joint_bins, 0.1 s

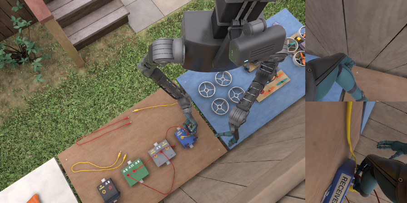R joints -17 20 -52 85 -111 -48 44, 340 -90 56, 87 -44 -21, 46 89 5, 0, tips 15 40 106, 18 60 109, 7 46 62, -10 44 55. L joints -9 23 -33 124 -4 -82 116, 397 106 174, 25 -58 -78, -44 -78 44, 96, tips 15 12 123, 21 -106 124, 4 -106 125, -13 -107 122. Torso joints 546. Base. Camera 545 -295 1530, -28 -1 -96, 2 100 -2

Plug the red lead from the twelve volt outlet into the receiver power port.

128 129 129 131 131 131 126 0 128 128 128 128 128 128 128 128 128 128 128 128 128 128 128 128 128 128 128 255 128 128 128 128 128 128 128 128 128 128 128 128 128 128 128 128
